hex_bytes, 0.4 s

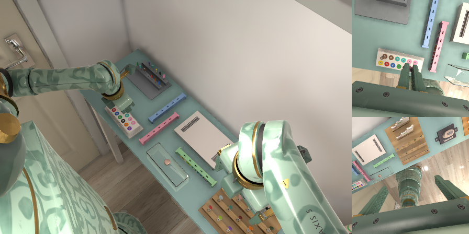R 127 565 156, 0 100 0, 48 0 -88, 110. L -160 823 511, 16 98 13, 64 -1 -77, 7. Base. Camera 932, 1 87 50, 100 -1 0

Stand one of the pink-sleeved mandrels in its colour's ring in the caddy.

8008008008008008000007C17FB940800800800F55800800800
